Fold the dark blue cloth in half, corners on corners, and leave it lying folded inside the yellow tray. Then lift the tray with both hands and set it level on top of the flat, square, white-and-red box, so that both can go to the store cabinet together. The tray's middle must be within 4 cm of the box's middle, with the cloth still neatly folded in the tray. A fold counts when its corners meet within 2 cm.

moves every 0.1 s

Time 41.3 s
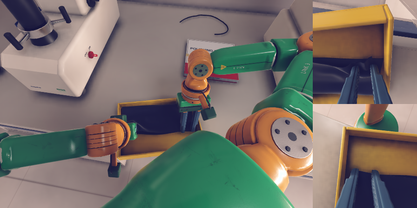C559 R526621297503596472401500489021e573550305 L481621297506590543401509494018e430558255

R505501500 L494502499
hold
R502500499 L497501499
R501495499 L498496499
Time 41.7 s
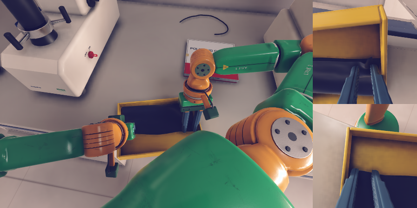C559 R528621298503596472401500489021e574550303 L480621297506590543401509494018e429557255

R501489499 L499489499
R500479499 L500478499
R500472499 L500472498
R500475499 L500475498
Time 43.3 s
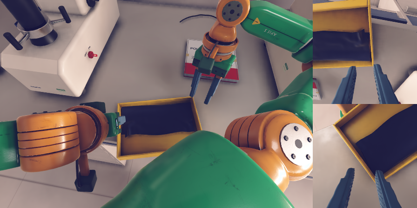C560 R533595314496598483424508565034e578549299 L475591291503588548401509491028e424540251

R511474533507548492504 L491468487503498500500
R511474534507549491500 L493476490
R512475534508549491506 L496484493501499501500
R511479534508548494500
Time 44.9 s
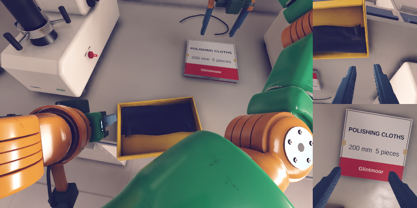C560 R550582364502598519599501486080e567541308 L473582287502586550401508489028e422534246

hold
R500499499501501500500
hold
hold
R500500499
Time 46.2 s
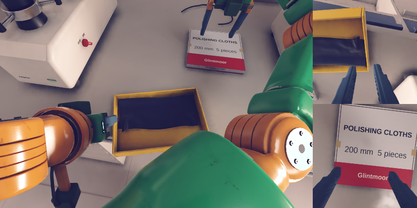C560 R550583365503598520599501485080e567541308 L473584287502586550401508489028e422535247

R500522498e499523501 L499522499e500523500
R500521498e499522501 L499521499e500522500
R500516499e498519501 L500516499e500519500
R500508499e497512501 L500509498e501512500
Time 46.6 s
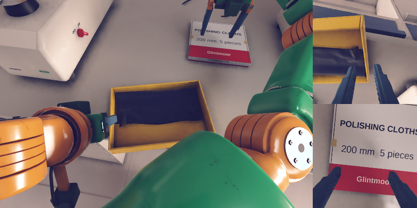C560 R551583365502598520599501485080e567541308 L473583288502586550401508489028e422535247

hold
hold
L500500499
hold
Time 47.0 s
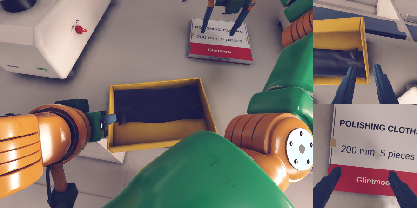C560 R551581365502598520599501485080e567540308 L473582288502586550401508489028e422534247

hold
R499502498
R499505498
R499510498
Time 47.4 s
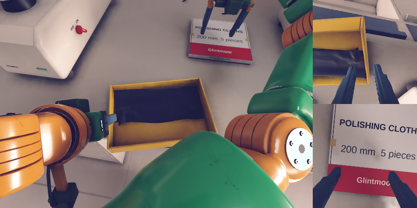C560 R550583365503598520599501485080e567541308 L473582288502587550401508489028e422534247

R499515498500500499500
R499517497
R499517497500501500500
R499515497
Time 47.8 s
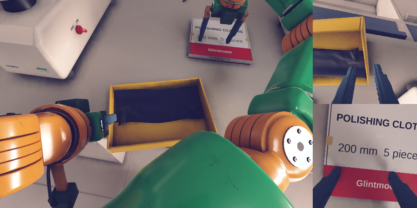C560 R550589365504598520599499484080e568543307 L473582288502587550401508489028e422534246

R500510497
R500505498
hold
hold
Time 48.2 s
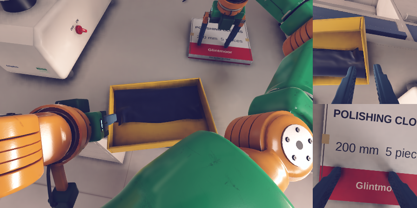C560 R550592364504598520599500484080e569544307 L473582288502587550401508489028e422534246

hold
R499501499
R499504499
R500506498
R500508498
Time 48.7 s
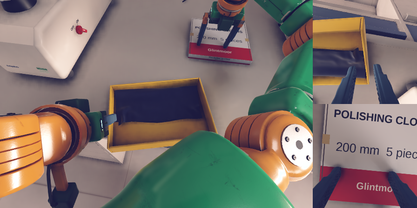C559 R550593365503598521599500484080e569544307 L473582288502586550401508489028e422534247

R496508496
R490507494499499499500
R480507490499497499500
R470507487499495500500
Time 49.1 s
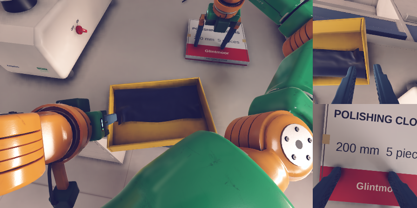C559 R546593364503598522599500485080e569544308 L473582288502586550401508489028e422534248

R464507484498494500500
R462507483498494500500
R462507483498494500500
R462507483499494500500
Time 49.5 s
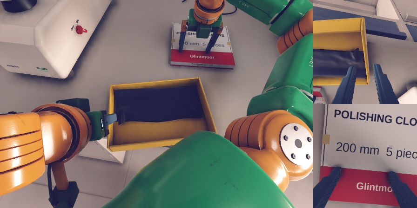C559 R531593357502598522600500492080e566543310 L473582288502586550401508489028e422534248

R461507483499494500500
R461507483498493500500
R462507483498493500500
R462507483499494500500
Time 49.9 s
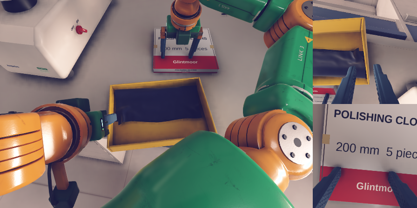C559 R518593352500598522600500499080e560542314 L473582288502586550401508489028e422534248

R461507483499494500500
R461508483499494499500
R461508483499494499500
R463507484499494500500
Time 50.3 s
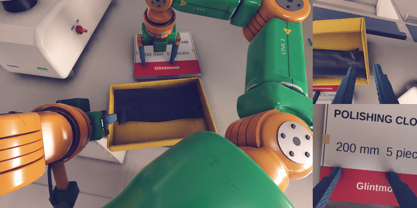C559 R500593344499598522600500507079e549540318 L473582288502586550401508489028e422534248

R464507485499494499500
R462507484499494499500
R468507486499494500500
R477507490
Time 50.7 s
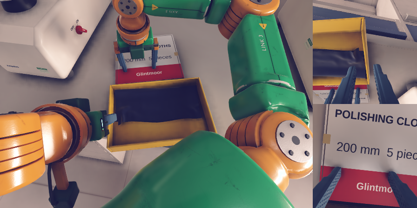C559 R487593338497598521599500515079e538539319 L473582288502586550401508489028e422534248

R487507495
hold
R497507499499499499500
hold
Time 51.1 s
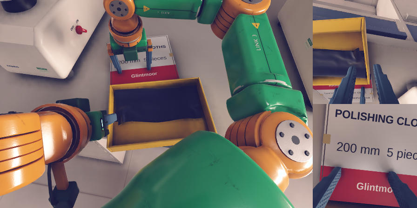C559 R484593337497598521599500516079e535539319 L473582288502586550401508489028e422534248

R498507499
hold
R498500499 L498500500
R498489499500499500497 L497500501501499499500
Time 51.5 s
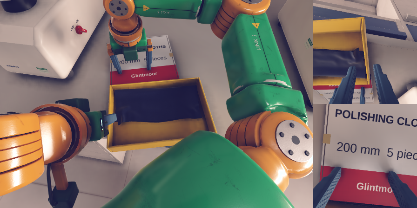C559 R484593337497598520599500516080e535539319 L473582288502586550401508489028e422534247

R504477497
R515469492499500501489 L500499498
R529476486498500502500
R542488480496501503489 L501500498
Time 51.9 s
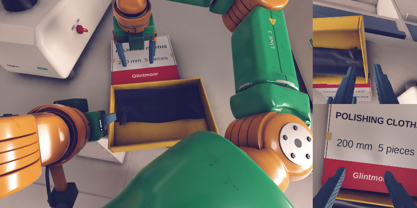C559 R490582334495598519599502516065e543535317 L473582288502586551401509489028e423534246

R549497477495501503500
R551500476494501502490
R551501476494501502500
R551500476494502502490
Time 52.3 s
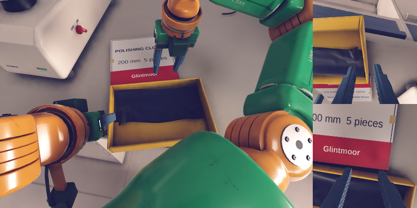C560 R510582325489598513598509515044e564540310 L473582288502586551401509489028e422534246

R551500476495501502500
R550500476495501502496
R541500480495501501500
R528500486496501500500
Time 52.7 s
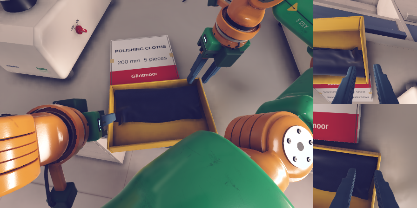C559 R529582316483598508598516513030e580548296 L472582288502586551401509489028e421534246

R515501492497500499500
R506501496
R502500498
hold
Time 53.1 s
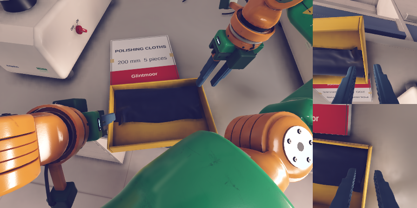C559 R533582314484599505598516512030e582550293 L472582288502586551401509489028e422534246

hold
R499507499 L502507499
R497517500 L503517501
R498522500 L502522501
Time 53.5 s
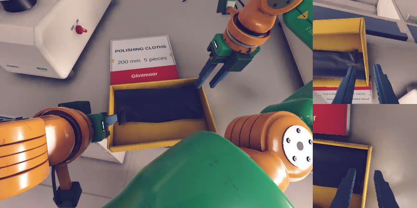C559 R533585315484599505598515512030e582550292 L473585288502586551401509488028e422536247

R499520499e504508492 L501521500
R499514498 L500516499
R499509499 L500510499
R500505499 L500505498
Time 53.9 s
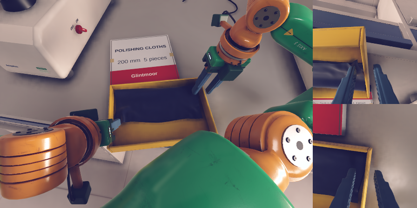C559 R533592315485599505598515512030e584552290 L473592289502586551401509489028e422540248

R500502499
hold
R500500499500500500495 L499500499500500500495
hold
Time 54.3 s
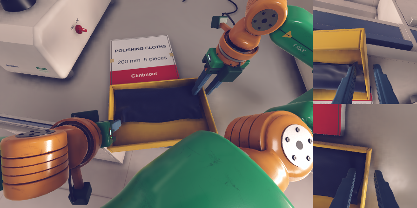C559 R533592315484599505598515512026e584552290 L473592289502586551401509489024e422540248

R500499499500500500495 L500500499500500500495
hold
R500500498500500500495 L500500499500500500495
hold
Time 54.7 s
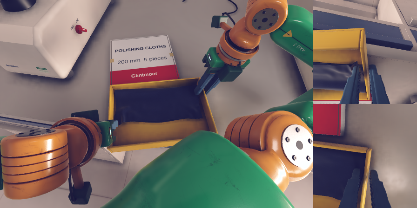C559 R533592315484599505598515512016e584552290 L473592289502586551401509489014e422540249

R499500499500500500495 L500500499500500500496
hold
R500500499500500500497 L500500499500500500497
hold
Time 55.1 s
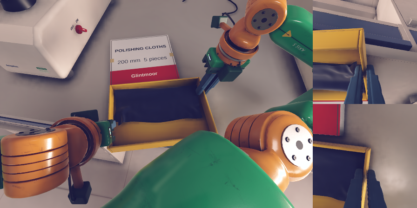C559 R533592315485599505598515512008e584552290 L473592289501586550401509488006e422540249

R499499498500500501497 L501499499501500500497
hold
hold
L501499499500500498504
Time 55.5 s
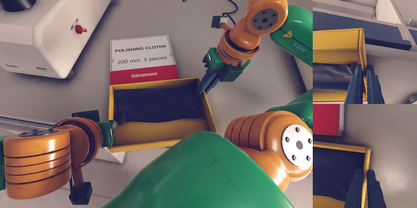C560 R533592315485599505598515512007e584552289 L473592288500586550401507488005e423540249

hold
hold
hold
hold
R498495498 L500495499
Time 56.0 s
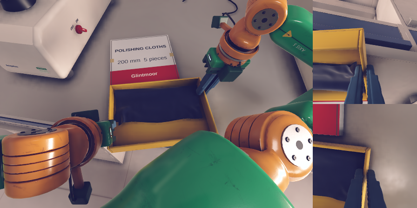C560 R533592315485599505598514512007e584552289 L473592288501587550401508488005e422540249

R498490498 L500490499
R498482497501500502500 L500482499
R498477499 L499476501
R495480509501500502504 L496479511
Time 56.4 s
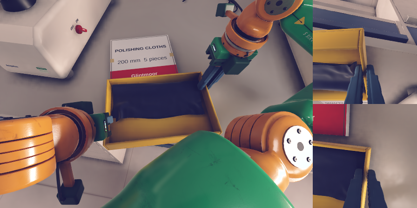C559 R533585315483598505598516512009e583551292 L473584289501587549401508488006e422536248

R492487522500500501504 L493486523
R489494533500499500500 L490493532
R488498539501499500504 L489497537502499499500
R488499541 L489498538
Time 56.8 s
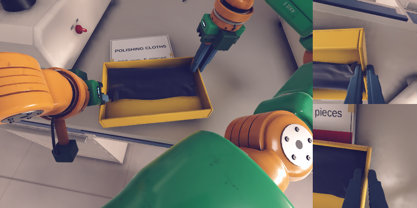C560 R529582327483598503598517513011e577546300 L469582301501587549401508488006e423537248

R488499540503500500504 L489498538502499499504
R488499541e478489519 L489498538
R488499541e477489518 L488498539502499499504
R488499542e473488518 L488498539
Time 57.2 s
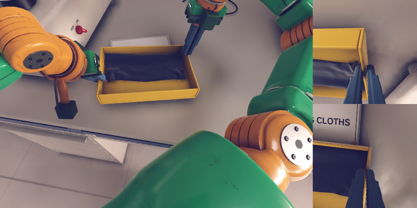C560 R524583344483598503598517513005e568542308 L465583318501587549401508487007e428539253

R488500542502500500497e468490518 L489499538
R491499531e474493513 L492499528
R496499514e488498506
hold
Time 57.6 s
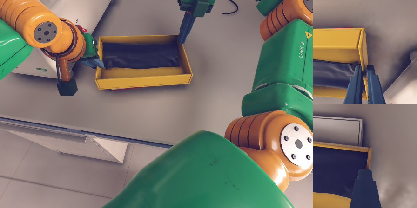C560 R520583356483598503598517513000e558539312 L461583329501587550401508487007e433539256

hold
hold
hold
R500500499500500500528
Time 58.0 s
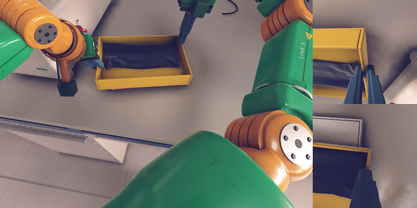C560 R520583356483598505598516513000e558539313 L461583330501586551401508487007e433540257

L500499498
hold
hold
hold
R499502498
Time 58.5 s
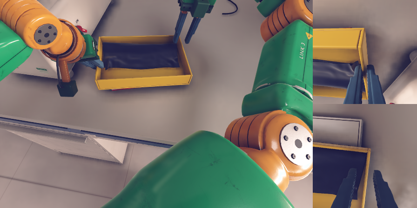C560 R520583356483598505598517513028e558539313 L461583329501586551401508487007e433540257

R499504498
R500508498
R500511498
R499511498
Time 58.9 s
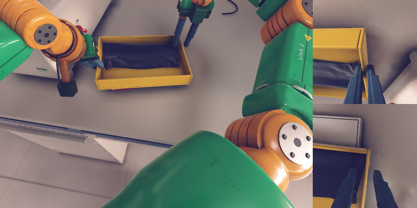C560 R520586356483598505598516513028e559541313 L461583329501586551401508487007e433540257

R499508498
hold
hold
R500499498500500500493
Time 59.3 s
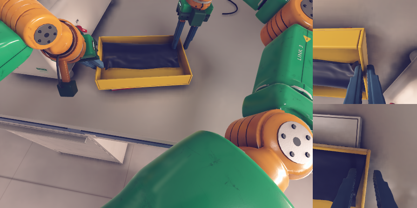C560 R520588356483598505598516513028e560542313 L461583329501586551401508487007e433540257

hold
hold
R500500498500500500493
hold
